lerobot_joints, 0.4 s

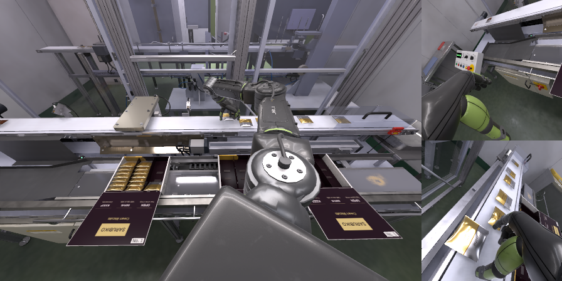R joints 84 75 -96 64 67 -105 133, 343 -671 147, 0 -1 -100, -82 -57 1, 57, tips 15 -2 124, 15 97 125, 6 44 74, -10 40 66, -22 39 60. L joints 82 59 -49 120 71 -101 51, 450 252 360, 0 0 -100, -100 0 0, 96, tips 15 12 123, 21 -106 124, 4 -106 125, -13 -107 122, -28 -104 102. Torso joints 389. Base. Head -56 45. Camera 68 -69 625, 40 -58 -71, -83 -56 0
{"right_j1.pos": 83.8, "right_j2.pos": 74.7, "right_j3.pos": -95.7, "right_j4.pos": 63.6, "right_j5.pos": 66.7, "right_j6.pos": -104.8, "right_j7.pos": 133.2, "right_grip.pos": 59, "right_thumb_x.pos": 15.4, "right_thumb_y.pos": -1.9, "right_thumb_z.pos": 123.9, "right_index_x.pos": 14.8, "right_index_y.pos": 96.5, "right_index_z.pos": 125.0, "right_middle_x.pos": 6.4, "right_middle_y.pos": 43.5, "right_middle_z.pos": 74.5, "right_ring_x.pos": -9.8, "right_ring_y.pos": 40.3, "right_ring_z.pos": 66.3, "right_little_x.pos": -21.5, "right_little_y.pos": 39.0, "right_little_z.pos": 59.9, "left_j1.pos": 81.9, "left_j2.pos": 58.8, "left_j3.pos": -49.2, "left_j4.pos": 120.1, "left_j5.pos": 71.3, "left_j6.pos": -100.6, "left_j7.pos": 51.4, "left_grip.pos": 100, "left_thumb_x.pos": 15.1, "left_thumb_y.pos": 12.0, "left_thumb_z.pos": 123.1, "left_index_x.pos": 21.1, "left_index_y.pos": -105.7, "left_index_z.pos": 124.2, "left_middle_x.pos": 4.0, "left_middle_y.pos": -106.2, "left_middle_z.pos": 125.3, "left_ring_x.pos": -12.5, "left_ring_y.pos": -106.9, "left_ring_z.pos": 121.5, "left_little_x.pos": -28.1, "left_little_y.pos": -104.4, "left_little_z.pos": 102.2, "t1.pos": 388.9, "forward.pos": 0.0, "left.pos": 0.0, "turn_left.pos": 0.0, "pan.pos": -55.9, "tilt.pos": 45.0}

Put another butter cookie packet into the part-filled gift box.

{"right_j1.pos": 84.0, "right_j2.pos": 69.3, "right_j3.pos": -95.3, "right_j4.pos": 51.3, "right_j5.pos": 64.1, "right_j6.pos": -102.1, "right_j7.pos": 127.1, "right_grip.pos": 58, "right_thumb_x.pos": 15.4, "right_thumb_y.pos": -2.2, "right_thumb_z.pos": 124.5, "right_index_x.pos": 14.8, "right_index_y.pos": 95.8, "right_index_z.pos": 125.7, "right_middle_x.pos": 6.3, "right_middle_y.pos": 43.5, "right_middle_z.pos": 74.2, "right_ring_x.pos": -10.6, "right_ring_y.pos": 39.9, "right_ring_z.pos": 66.4, "right_little_x.pos": -21.3, "right_little_y.pos": 38.8, "right_little_z.pos": 60.1, "left_j1.pos": 81.9, "left_j2.pos": 58.8, "left_j3.pos": -49.2, "left_j4.pos": 120.0, "left_j5.pos": 71.3, "left_j6.pos": -100.6, "left_j7.pos": 51.4, "left_grip.pos": 100, "left_thumb_x.pos": 15.1, "left_thumb_y.pos": 12.0, "left_thumb_z.pos": 123.1, "left_index_x.pos": 21.1, "left_index_y.pos": -105.6, "left_index_z.pos": 124.2, "left_middle_x.pos": 4.0, "left_middle_y.pos": -106.2, "left_middle_z.pos": 125.3, "left_ring_x.pos": -12.5, "left_ring_y.pos": -106.9, "left_ring_z.pos": 121.5, "left_little_x.pos": -28.1, "left_little_y.pos": -104.4, "left_little_z.pos": 102.2, "t1.pos": 389.0, "forward.pos": 0.1, "left.pos": 0.0, "turn_left.pos": 0.0, "pan.pos": -55.8, "tilt.pos": 45.0}
